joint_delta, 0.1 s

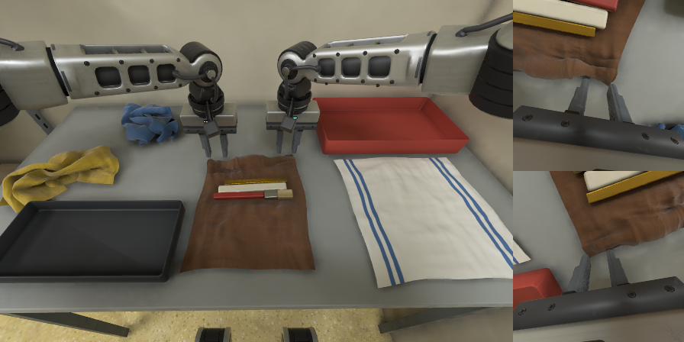R joints 95 15 -111 69 -78 74 -129, 531 -78 38, 0 0 -100, 0 100 0, 27. L joints 92 23 -102 78 -86 79 -125, 511 98 44, 1 0 -100, 0 100 0, 30. Torso joints 347. Base. Head 0 49. Camera 118 0 417, 66 0 -75, 0 -100 0

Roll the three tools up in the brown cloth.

R489499496499493490502500 L487499495498491488502500 B500500500 E500501
